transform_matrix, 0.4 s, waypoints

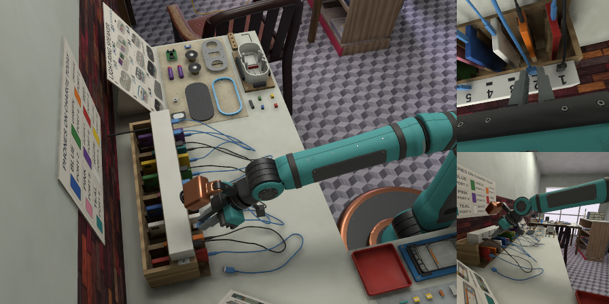R 784 -166 995, 71 -13 -69, 18 98 0, 15. Camera 889 310 1964, -21 -55 -81, -92 39 -3
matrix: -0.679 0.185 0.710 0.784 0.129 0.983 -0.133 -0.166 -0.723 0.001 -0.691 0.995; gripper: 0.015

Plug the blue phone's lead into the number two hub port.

matrix: -0.680 0.185 0.710 0.793 0.129 0.983 -0.133 -0.168 -0.722 0.001 -0.692 0.994; gripper: 0.000
